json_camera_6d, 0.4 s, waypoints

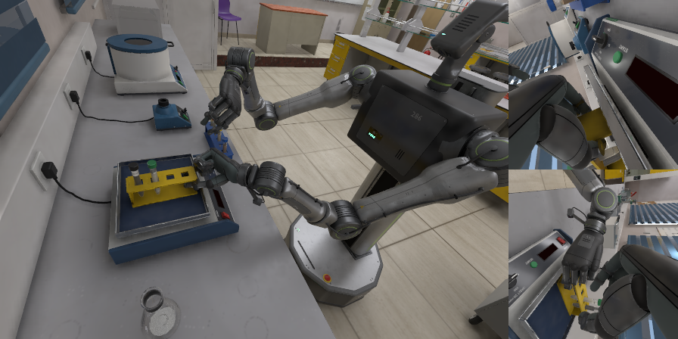R -141 -136 705, -75 66 9, 48 63 -62, 22, tips 18 28 148, 18 84 149, 8 52 88, -12 48 78, -25 47 71. L -195 28 671, -95 30 -12, 30 66 -68, 12, tips 18 -35 146, 18 -75 147, 7 -54 74, -12 -51 66, -26 -50 60. Camera 623, 14 -74 -66
{"right": {"position": [-0.141, -0.136, 0.705], "rotation": [0.465, 0.413, 0.783, 0.477, 0.627, -0.615], "gripper": 0.022, "thumb": [0.018, 0.028, 0.148], "index": [0.018, 0.084, 0.149], "middle": [0.008, 0.052, 0.088], "ring": [-0.012, 0.048, 0.078], "little": [-0.025, 0.047, 0.071]}, "left": {"position": [-0.195, 0.028, 0.671], "rotation": [0.129, 0.683, 0.719, 0.299, 0.665, -0.684], "gripper": 0.012, "thumb": [0.018, -0.035, 0.146], "index": [0.018, -0.075, 0.147], "middle": [0.007, -0.054, 0.074], "ring": [-0.012, -0.051, 0.066], "little": [-0.026, -0.050, 0.060]}}

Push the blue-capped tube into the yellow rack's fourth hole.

{"right": {"position": [-0.078, -0.168, 0.833], "rotation": [0.604, 0.342, 0.720, 0.401, 0.650, -0.645], "gripper": 0.022, "thumb": [0.018, 0.028, 0.148], "index": [0.018, 0.083, 0.149], "middle": [0.008, 0.052, 0.088], "ring": [-0.012, 0.048, 0.078], "little": [-0.025, 0.047, 0.070]}, "left": {"position": [-0.195, 0.028, 0.671], "rotation": [0.129, 0.682, 0.720, 0.299, 0.666, -0.684], "gripper": 0.000, "thumb": [0.021, -0.056, 0.140], "index": [0.022, -0.054, 0.140], "middle": [0.007, -0.054, 0.075], "ring": [-0.012, -0.052, 0.066], "little": [-0.025, -0.049, 0.061]}}
